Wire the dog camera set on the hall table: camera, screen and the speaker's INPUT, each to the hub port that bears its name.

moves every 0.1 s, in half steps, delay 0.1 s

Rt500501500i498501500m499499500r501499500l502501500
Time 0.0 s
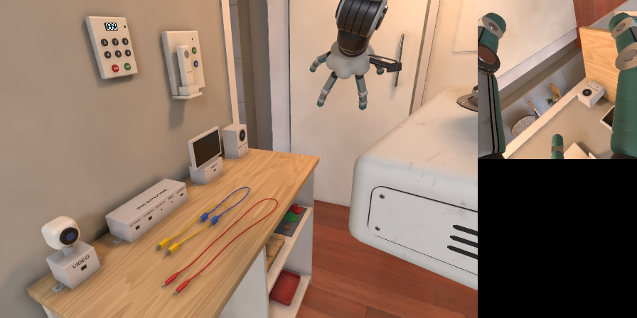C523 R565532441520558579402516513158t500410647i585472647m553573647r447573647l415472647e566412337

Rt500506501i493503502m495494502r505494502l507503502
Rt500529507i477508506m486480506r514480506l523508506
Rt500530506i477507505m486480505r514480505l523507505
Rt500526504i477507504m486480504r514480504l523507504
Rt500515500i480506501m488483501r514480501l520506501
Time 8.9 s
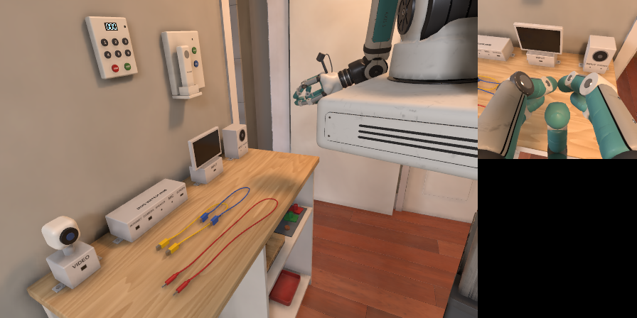C523 R545554496413539531549575545024t500486646i514496647m514520647r513483594l477493647e591437435

hold
R485510486501492494500
R468524471505484489500
R451538459506476485500
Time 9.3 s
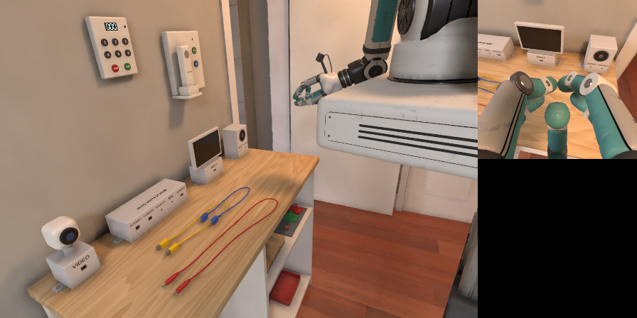C523 R543555495413540529549574547024t500486646i514496647m514520647r513483594l477493647e590438435

R438548451507468481500
R429554445508464477500
R424558440508462475500
R422560435510460476500
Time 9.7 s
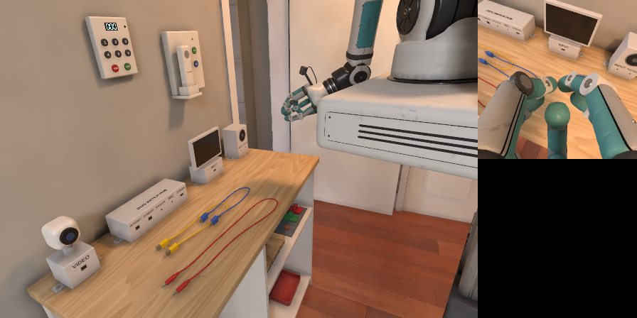C523 R530566484415551511546564561024t500486646i514496647m514520647r513483594l477493647e582440438

R422560435510460476500
R423560437509460473500
R423558437509460473500
R421558437510460476500
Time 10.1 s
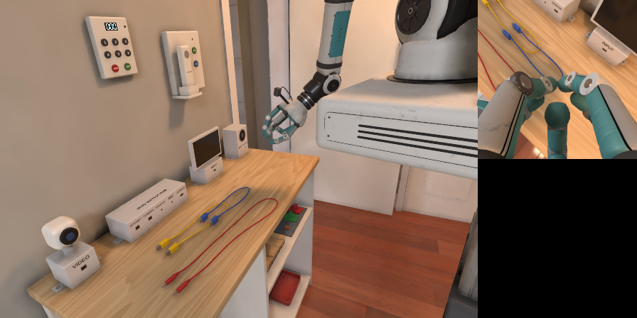C523 R513581470426567491536551578024t500486646i514496647m514520647r513483594l477493647e566443441

R422560435510462476500
R421560437508462475500
R421558437508460475500
R424560435510460476500
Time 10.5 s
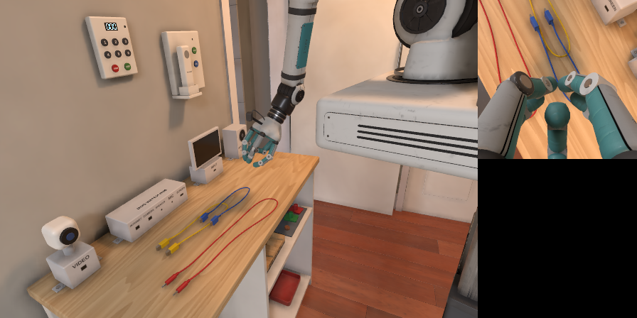C523 R495595456446580476519539590024t500486646i514496647m514520647r513483594l477493647e545449438

R425558438510462476500
R430552443510466478500
R440546450507470481500
R454536462506476485500
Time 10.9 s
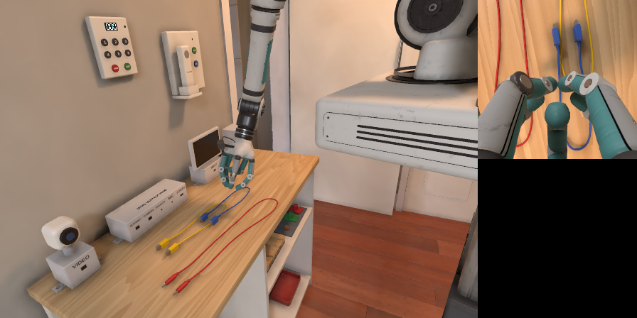C523 R479608442470590470498531595024t500486646i514496647m514520647r513483594l477493647e525458431

R469524474504484491500
R487510486501492496500
R499502498
hold
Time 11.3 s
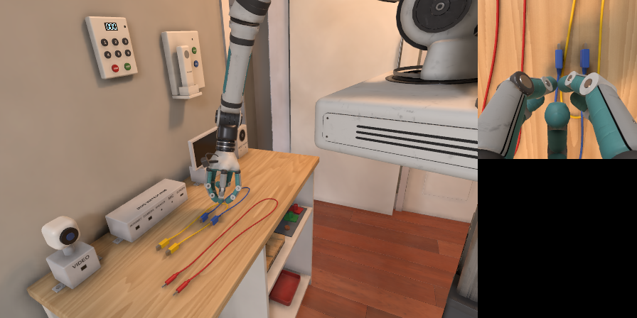C523 R471615436482593469487529595024t500486646i514496647m514520647r513483594l477493647e516464426

hold
hold
hold
R504496501
hold
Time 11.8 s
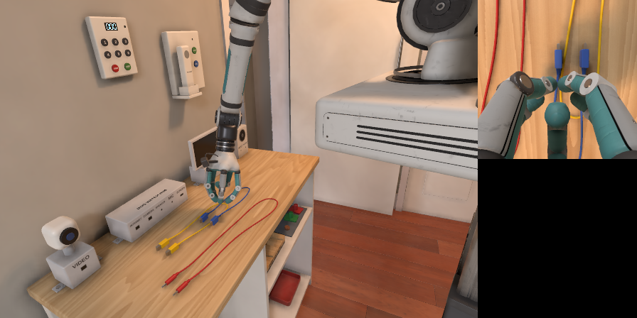C523 R471615436482593469487529595024t500486646i514496647m514520647r513483594l477493647e516465426

R504498501
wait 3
R494510492502500500500
R484524483502498499500
R479530478
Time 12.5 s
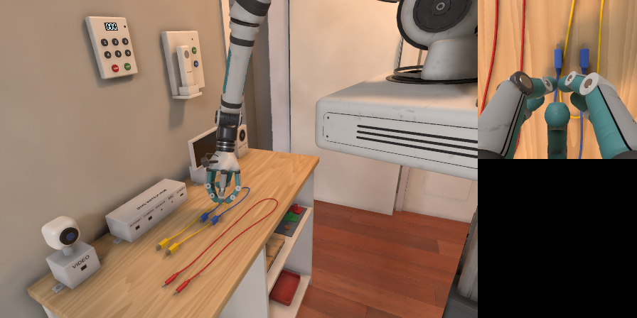C523 R470616435482593469487529595024t500486646i514496647m514520647r513483594l477493647e514467425

R481530479502498499500
R487524484
R495518488
R499514496
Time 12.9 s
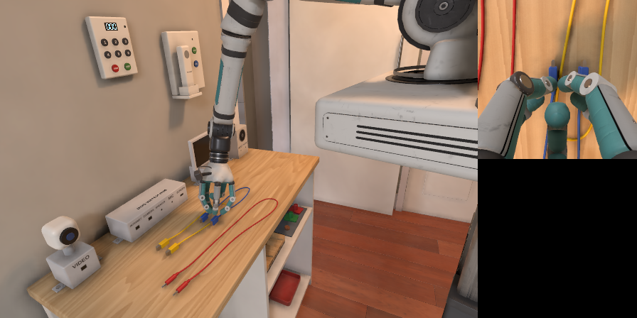C523 R466623431484594470486528595024t500486646i514496647m514520647r513483594l477493647e511472423

R500510498
R507506498m501502500
R512504495
R514504493500500502500t500499501m500501500
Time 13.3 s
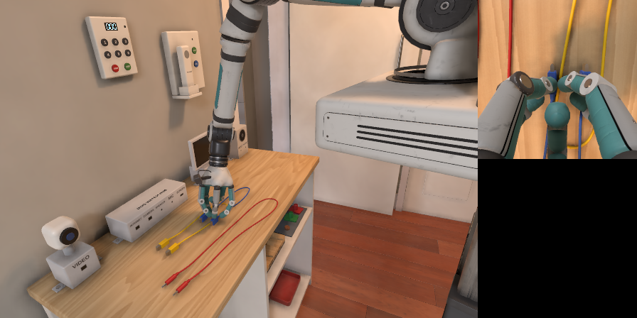C523 R466625430483594470486528595024t500486646i514496647m514519646r513483594l477493647e510473424

R514504495498500501500
R514504495
R514504493
R514504493500500502500t500500501
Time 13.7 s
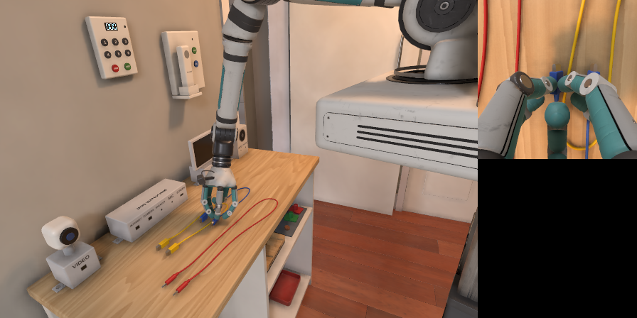C523 R468625429483593469486529595024t500486647i514496647m514520646r513483594l477493647e511473424

R512504495t500501500
R512504495502500499500
R512504493505500497500t500503498i499500500
R512504493
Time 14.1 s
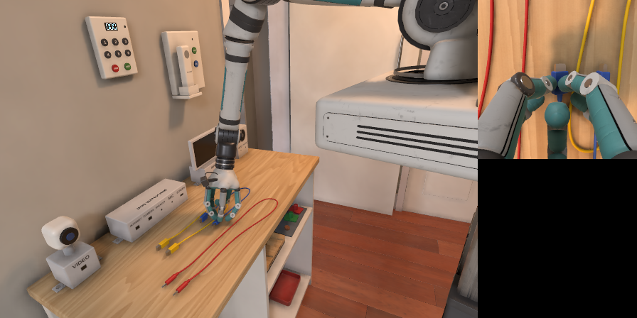C523 R471626428483593469486529595025t500485648i514496647m514520647r513483594l477493647e511473424

R512502495i498499500
R516502496498500501500t500499500
R516504496493500502500t500498501
R512504495m500499500
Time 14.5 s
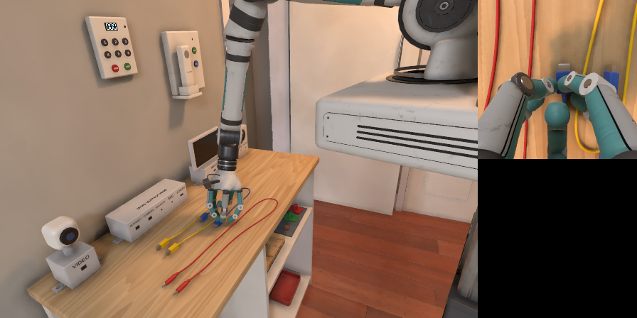C523 R472626427482594470486528595023t500488646i513495647m514520647r513483594l477493647e511472424

R507502496496500501500i499501500
R503504497483500508500m500497500
R500506498471500515500i500503499
R501506502464500520500i502504499m499495499
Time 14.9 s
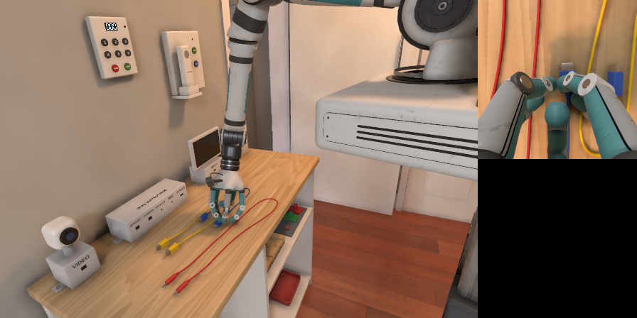C523 R473627426479591463485534593024t500486647i512495647m514521647r513483594l477493647e513474427

R500504502466500520500i503505500
R500502500478500513500
Ri500498501m500502500
Ri499495501m501505501l499500501
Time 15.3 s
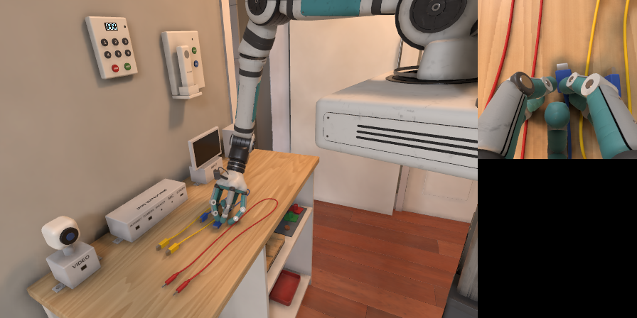C523 R473627426468577445480552583022t500486647i514498646m514517646r513483594l477492646e517484435

Ri498494501
Ri499498500m501502500l498500501
Ri500501499m501503500l497500501
R500500500500498500500
